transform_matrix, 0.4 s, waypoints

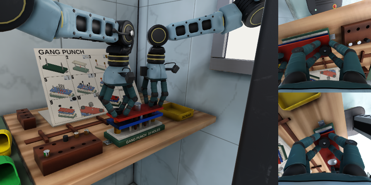R 356 -190 100, 0 0 -100, -97 25 0, 20, tips 19 -18 131, 19 17 131, -19 18 131, -19 -17 131. L 342 -39 100, 0 0 -100, 15 99 0, 19, tips 19 18 131, 19 -18 131, -19 -17 131, -19 18 131. Base. Camera -121 232 295, 77 -58 -25, -59 -80 3
right matrix: -0.252 -0.968 0.004 0.356 -0.968 0.252 0.001 -0.190 -0.002 -0.004 -1.000 0.100; gripper: 0.020; thumb: 0.019 -0.018 0.131; index: 0.019 0.017 0.131; middle: -0.019 0.018 0.131; ring: -0.019 -0.017 0.131
left matrix: -0.988 0.154 0.000 0.342 0.154 0.988 0.004 -0.039 0.000 0.004 -1.000 0.100; gripper: 0.019; thumb: 0.019 0.018 0.131; index: 0.019 -0.018 0.131; middle: -0.019 -0.017 0.131; ring: -0.019 0.018 0.131
base: 0.000 0.000 0.000

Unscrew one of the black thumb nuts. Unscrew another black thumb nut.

right matrix: -0.967 -0.256 0.002 0.356 -0.256 0.967 0.001 -0.189 -0.002 0.000 -1.000 0.100; thumb: 0.019 -0.019 0.131; index: 0.019 0.019 0.132; middle: -0.019 0.019 0.131; ring: -0.019 -0.019 0.131
left matrix: -0.348 0.937 -0.001 0.343 0.937 0.348 0.001 -0.038 0.001 0.000 -1.000 0.100; gripper: 0.020; index: 0.019 -0.019 0.131; middle: -0.019 -0.018 0.131
